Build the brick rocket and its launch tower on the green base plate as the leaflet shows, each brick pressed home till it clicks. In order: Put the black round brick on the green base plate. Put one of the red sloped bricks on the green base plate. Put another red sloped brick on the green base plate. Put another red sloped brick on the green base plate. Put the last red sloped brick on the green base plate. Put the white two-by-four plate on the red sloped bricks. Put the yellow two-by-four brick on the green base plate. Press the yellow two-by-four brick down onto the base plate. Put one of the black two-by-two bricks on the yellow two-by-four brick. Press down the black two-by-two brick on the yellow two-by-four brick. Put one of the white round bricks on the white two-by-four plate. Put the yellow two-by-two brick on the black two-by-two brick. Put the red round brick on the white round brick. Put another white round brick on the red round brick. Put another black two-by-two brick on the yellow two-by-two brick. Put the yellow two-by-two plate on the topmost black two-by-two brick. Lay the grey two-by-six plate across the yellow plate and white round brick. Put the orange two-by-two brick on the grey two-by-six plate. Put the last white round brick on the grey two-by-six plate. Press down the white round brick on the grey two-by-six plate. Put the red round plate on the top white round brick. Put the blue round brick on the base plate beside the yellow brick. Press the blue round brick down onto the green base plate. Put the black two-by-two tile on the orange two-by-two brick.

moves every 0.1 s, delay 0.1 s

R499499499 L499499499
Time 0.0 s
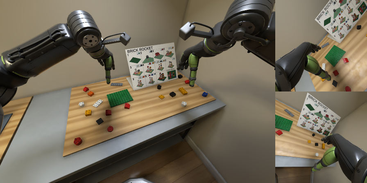C542 R548559337500600500495500600096t515488623i521606624m504606625r487607622l472604602e614541285 L469566351501600500505500400096t515512623i521394624m504394625r487393622l472396602e404545297 E497542

B502498495
B507495482
B513489466
B518484451
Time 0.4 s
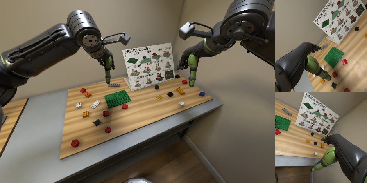C542 R548559337500600500495500600096t515488623i521606624m504606625r487607622l472604602e614541287 L469566352501600500505500400096t515512623i521394624m504394625r487393622l472396602e404545296 E497542

B522481441
B524479436
B524479436
R500498497 L500498497 B522481441
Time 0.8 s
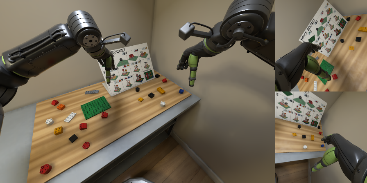C542 R548559337500600500495500600096t515488623i521606624m504606625r487607622l472604602e614541284 L469566352501600500505500400096t515512623i521394624m504394625r487393622l472396602e405545297 E497542

B518485451
B512489465
B506494483
B504498491
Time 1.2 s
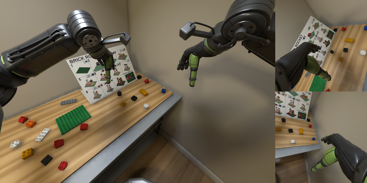C542 R548559336500600499495501600096t515488623i521606624m504606625r487607622l472604602e614541283 L469566351500600499505499400096t515512623i521394624m504394625r487393622l472396602e404545296 E497542

B508498483
B515495466
B522492451
B528489440
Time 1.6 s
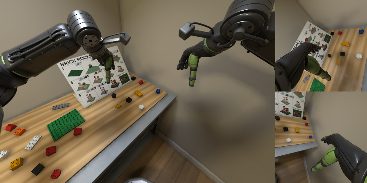C542 R548558337501600500495500600096t515488623i521606624m504606625r487607622l472604602e616541286 L469566352501600500505500400096t515512623i521394624m504394625r487393622l472396602e406545298 E497542

B530488435
B529489436
B527490441
B522492452
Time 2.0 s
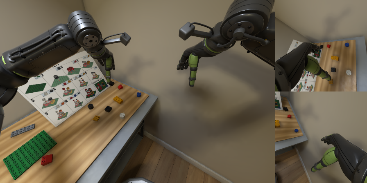C542 R548559337500600499495501600096t515488623i521606624m504606625r487607622l472604602e612541285 L469567351500600499505499400096t515512623i521394624m504394625r487393622l472396602e402545292 E497542

B515494465
B507497481
hold
hold
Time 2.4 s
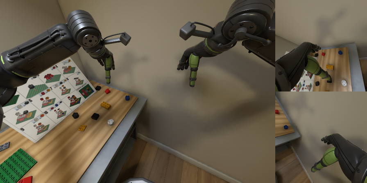C542 R548559336500600499495501600096t515488623i521606624m504606625r487607622l472604602e614541283 L469566351500600500505499400096t515512623i521394624m504394625r487393622l472396602e404545296 E497542

hold
hold
hold
hold
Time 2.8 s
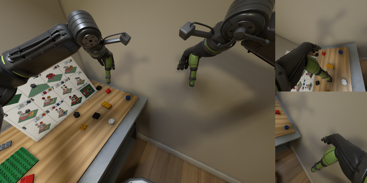C542 R548559337500600500495500600096t515488623i521606624m504606625r487607622l472604602e615541285 L469566351501600500505500400096t515512623i521394624m504394625r487393622l472396602e405545297 E497542

hold
hold
hold
hold
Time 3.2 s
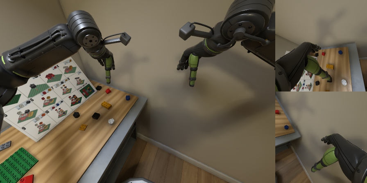C542 R548559337500600500495500600096t515488623i521606624m504606625r487607622l472604602e614541285 L469566351501600500505500400096t515512623i521394624m504394625r487393622l472396602e405545297 E497542

E509501
E533503
E566505
E599508
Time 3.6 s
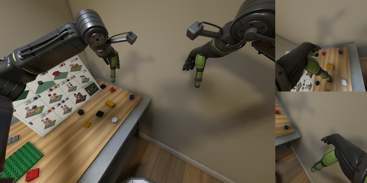C543 R556559333500600500503500600096t515488623i521606624m504606625r487607622l472604602e618541276 L479566353500600500497500400096t515512623i521394624m504394625r487393622l472396602e410545304 E502542

E622510
E633511
E628511
E608509
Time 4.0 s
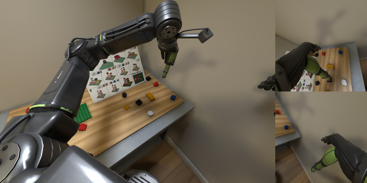C545 R601558291500600500553500585096t515488623i521606624m504606625r487607622l472604602e627540211 L544565348500600500448500415096t515512623i521394624m504394625r487393622l472396602e460544339 E532544

E576506
hold
hold
hold
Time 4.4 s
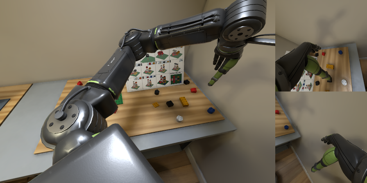C546 R616557256500600500577500564096t515488623i521606624m504606625r487607622l472604602e614539172 L580565328500600499424500436096t515512623i521394624m504394625r487393622l472396602e497543347 E550546

hold
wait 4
Li498500500m500512501r500507501l500501500
Li496500500m500543488r500533498l502518507
Li495500500m501559464r502561474l505549500
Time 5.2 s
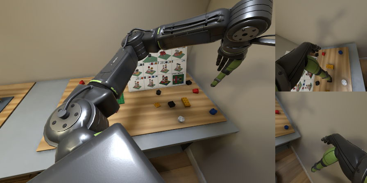C546 R616557255500600500578500563096t515488623i521606624m504606625r487607622l472604602e614539171 L581565327500600499423500436096t515512623i520394624m504401626r488398622l472397603e499543347 E551546

Lm502544455r502555453l507563474
Li498500500m502520465r504531452l505544455
Lr502506471l503515461
Lm500502493r500501488l500500480
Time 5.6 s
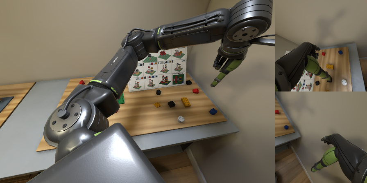C546 R616557255500600500578500563096t515488623i521606624m504606625r487607622l472604602e614539171 L581565327500600499423500436072t515512623i516396624m506455582r490459579l478461581e499543347 E551546

Lm500500495r500500494l501500494
L496503503t500490501i500510501m500500497l501500496
L489510509500501500500t500488501i500511501
L481518516t500486501i500514501
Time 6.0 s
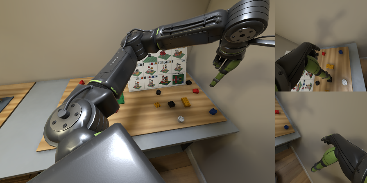C546 R616557255500600500578500563096t515488623i521606624m504606625r487607622l472604602e614539171 L580566328500600500423500437063t515507624i516401625m506456575r490460566l479461560e498544347 E551546

L474524522500501500500t500488500i500513500
L470529526500502500500t500487500i500513500
L468531527500502500500t500487500i500512500
L468532527500502500500t500497500i500503500
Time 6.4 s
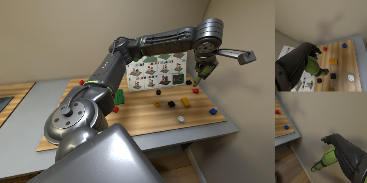C546 R616557255500600500578500563096t515488623i521606624m504606625r487607622l472604602e614539171 L569578338500600500421500438039t515491624i516417625m506456575r490460566l479461560e484551352 E551546

L469532527500502500500t501487499i501513499m500500498r500500499l500500498
L469531527500502500500t500498500i500503500m500500499r500500501l501500500e456511499
L469531527t499497500i499502500r500500501
L469531527500502500500t499501500m500500501r500500501l500500501
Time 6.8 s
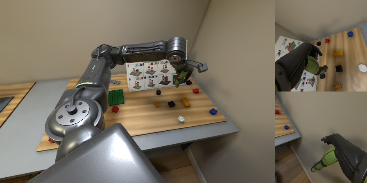C546 R616557255500600500578500563096t515488623i521606624m504606625r487607622l472604602e614539171 L557590349500600500420500441025t516481624i516427625m506456573r490460565l479461559e464559353 E551546

L469532527
L470531526500501500500
L472531524500502500500
L477527519
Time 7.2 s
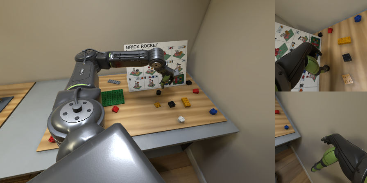C546 R617557255500600500578500563096t515488623i521606624m504606625r487607622l472604602e614539171 L544605361500600500418500442027t515482624i515424625m506456574r490460566l479461560e447562350 E551546

L485521512
L492514506
L497506502500501500500
hold
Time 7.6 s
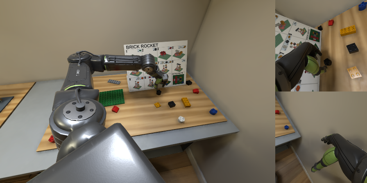C546 R617557255500600500578500563096t515488623i521606624m504606625r487607622l472604602e614539171 L537615368500600500417500444027t515482624i515424625m506456574r490460566l478461560e440563347 E551546

hold
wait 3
L500497498
hold
hold
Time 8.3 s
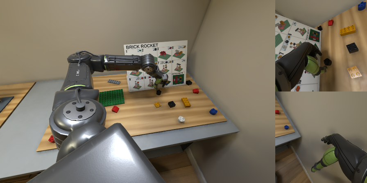C546 R617557255500600500578500563096t515488623i521606624m504606625r487607622l472604602e614539171 L536615368500600500417500445027t515482624i515424625m506456574r490460566l478461560e440563347 E551546

hold
L500505500
L500512501500499500500
L500518501
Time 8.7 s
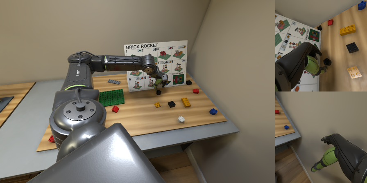C546 R617557255500600500578500563096t515488623i521606624m504606625r487607622l472604602e614539171 L537616368500600500417500445027t515482624i515424625m506456574r490460566l478461560e440563347 E551546

L501519500500500499500t500494500i500506500
L500516499t500496500i500503500
L499511499t501485497i502514497m500500498r500500498l500500498
L499506499t500496500i500505500m500501500r500500499l501500500
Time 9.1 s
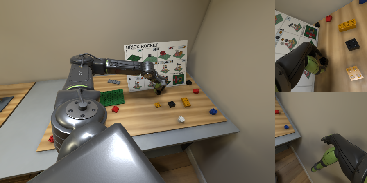C546 R617557255500600500578500563096t515488623i521606624m504606625r487607622l472604602e614539171 L537625368500600500417500444021t515478624i515428625m506456574r490460566l478461560e441565347 E551546

Lm500500501r500500501
L500500499t501492499i501509499m500500499r500499500l501500500
L499499499t502477493i503522492m500500497r500500497l500500498
L497490499t503468488i505531487r500500497
L493481499500502500500t503471489i504527489m500500497r500500497l501500497
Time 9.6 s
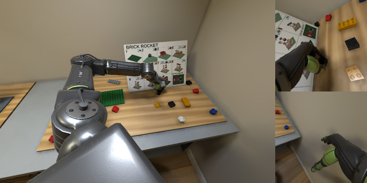C546 R617557255500600500578500563096t515488623i521606624m504606625r487607622l472604602e614539171 L537626368500600500417500444014t515474624i516433625m506457572r490459565l479461559e441566347 E551546

L480478497500504500500t503470489i505528489m500500497r500500497
L467479494500505500500t503472490i505526490m500500497l501499498
L456485493500505500500t502474491i504525491m500500497r500500497l500500498
L452491492500506500500t502477493i503522493m500500497l500500498
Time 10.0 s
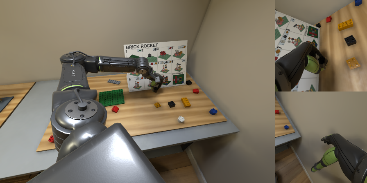C546 R616557255500600500578500563096t515488623i521606624m504606625r487607622l472604602e614539171 L528618367500600500415500448013t515473624i516433625m506457569r490460561l479460556e432561344 E551546

L450495492500506500500t502479494i501520494m500500497r500500497l500500498
L451496492500506500500t502481494i503519494m500500497l500499498e463482467
L451497493499506500500t502483495i503517495m500499498r500499498l500499498e465484464
L451496493499506500500t502485496i503515496m500499498e468484462
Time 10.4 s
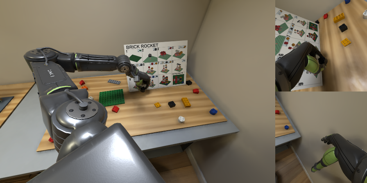C546 R617557255500600500578500563096t515488623i521606624m504606625r487607622l472604602e614539171 L507615364500600500410500456014t515473624i515433625m506457565r490460558l479460553e414552330 E551546

L450497493500507500500t501486496m500499499l500499499e472486461
L451497493500507500500t502485496i502516495m500499499r499499499l500499499
L451497493500506500500t502483496i502517495
L451497493500507500500t502482495i502519494r499499499
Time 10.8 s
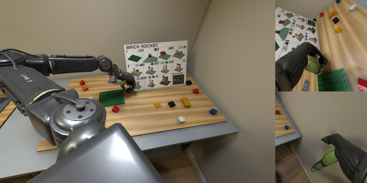C546 R617557255500600500578500563096t515488623i521606624m504606625r487607622l472604602e615539171 L487615362501600500407501464014t515473624i516432625m506456563r490459557l478459552e402546313 E551546

L451497493500507500500t502480494r500498499
L452499493500507501500t502481494
L456504494500506501500
L462509495500506500500
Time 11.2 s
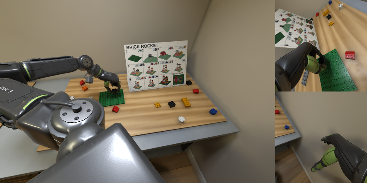C546 R617557255500600500578500563096t515488623i521606624m504606625r487607622l472604602e615539171 L463614358501600500403501474015t515473624i515433625m506455563r490457556l478458551e395547297 E551546

L475514497
L488515498500503501500
L497509499
hold
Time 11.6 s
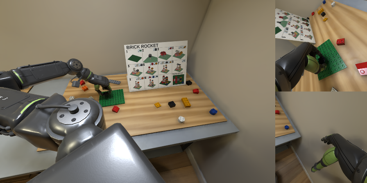C546 R617557255500600500578500563096t515488623i521606624m504606625r487607622l472604602e615539171 L451620357501600500402501480014t515473624i515433625m506455563r490457556l478458551e393551292 E551546

hold
hold
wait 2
L502499501
hold
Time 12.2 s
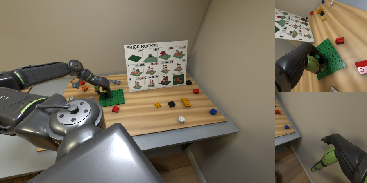C546 R617557255500600500578500563096t515488623i521606624m504606625r487607622l472604602e615539171 L450620357500600500402500480014t515473624i515433625m506455563r490457556l478458551e393551292 E551546

L501499501
hold
hold
L500504499499500501500
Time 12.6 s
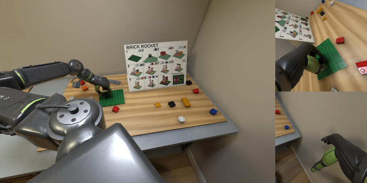C546 R617557255500600500578500563096t515488623i521606624m504606625r487607622l472604602e615539171 L451620357500600500402500480014t515473624i515433625m506455563r490457556l478458551e393551292 E551546

L499507498499500502500
L499506498
L500503499
L501502500t502482495i503518495
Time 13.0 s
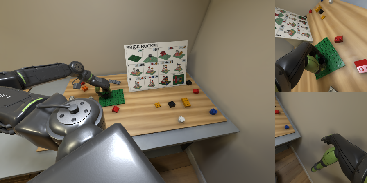C546 R617557255500600500578500563096t515488623i521606624m504606625r487607622l472604602e615539171 L450623357499600499402498481014t515473624i515433625m506455563r490457556l478458551e393551293 E551546

hold
L502501501
hold
hold
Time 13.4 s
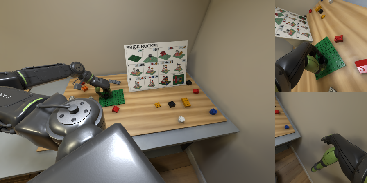C546 R617557255500600500578500563096t515488623i521606624m504606625r487607622l472604602e615539171 L450624357499600499402499481015t515473624i516433625m506455563r490457556l478458551e393551294 E551546

hold
L500503499t502473491i504526490
L499506499t503467487i505532486
L499507499t503465486i504534485
L498509499
